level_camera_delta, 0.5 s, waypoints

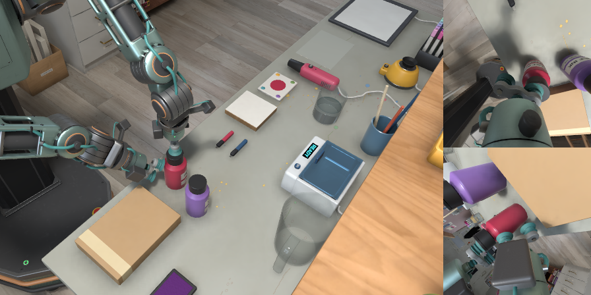R -101 774 554, 71 69 15, -67 73 -16, 0. L -67 714 597, -2 98 18, 18 19 -97, 0. Camera 821, 6 77 64, 100 -7 0

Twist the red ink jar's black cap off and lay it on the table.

R507506496501500501500 L509507496501504501500
